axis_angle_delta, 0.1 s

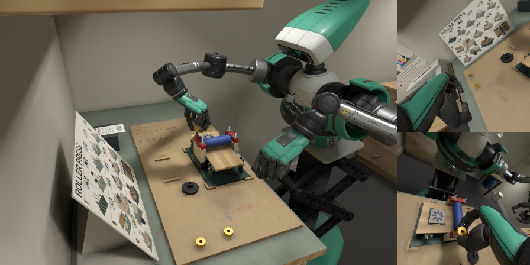R 523 -49 965, 0 0 -100, -87 50 0, 18, tips 15 30 124, 24 64 126, 7 63 124, -10 43 56, -22 42 51. L 457 311 985, 1 0 -100, -100 0 -1, 12, tips 17 -28 107, 17 -66 108, 7 -43 74, -10 -40 66, -21 -39 59. Base. Camera 831 767 1415, -32 -82 -47, -93 36 1

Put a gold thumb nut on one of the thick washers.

right position: 0.0 0.0 -0.5; rotation: -0.70 -0.71 -0.01 0.3; gripper: 0.4; thumb: 0.1 1.1 -0.3; index: -0.1 -0.6 -0.2; middle: 0.0 -0.4 -0.2; ring: 0.0 0.0 0.0; little: 0.0 0.0 0.0
left position: 0.0 0.0 0.0; gripper: 1.3; thumb: 0.0 0.0 0.0; index: 0.0 0.0 0.0; middle: 0.0 0.0 0.0; ring: 0.0 0.0 -0.1; little: 0.1 0.0 0.0
base: 0.0 0.0 0.0
